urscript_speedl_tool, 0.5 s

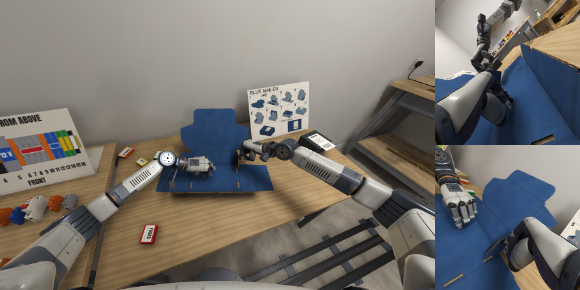R 113 539 455, -38 92 6, -57 -28 78, 0, tips 21 44 80, 17 46 124, 6 43 74, -10 40 66, -23 38 60. L -34 602 398, 44 88 15, -89 45 -1, 0, tips 21 -44 80, 18 -45 123, 6 -43 75, -10 -40 66, -22 -39 59. Base. Head 0 45. Camera 616, 0 71 71, 100 0 0

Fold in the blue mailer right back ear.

speedl(in_tool([0.019, 0.089, 0.080, -0.01, -0.02, 0.02]), a=5) # right
rq_move(255) # right
set_thumb([0.000, 0.000, 0.000]) # right
set_index([-0.001, 0.002, 0.001]) # right
set_middle([0.000, 0.000, 0.000]) # right
set_ring([0.000, 0.000, 0.000]) # right
set_little([0.000, 0.000, 0.000]) # right
speedl(in_tool([0.000, 0.000, 0.000, 0.00, 0.00, 0.00]), a=5) # left
rq_move(255) # left
set_thumb([0.000, 0.000, 0.000]) # left
set_index([-0.001, -0.001, -0.001]) # left
set_middle([0.000, 0.000, 0.000]) # left
set_ring([0.000, 0.000, 0.000]) # left
set_little([0.000, 0.000, 0.000]) # left
set_base([0.000, 0.000, 0.000])
set_head([0.00, 0.00])
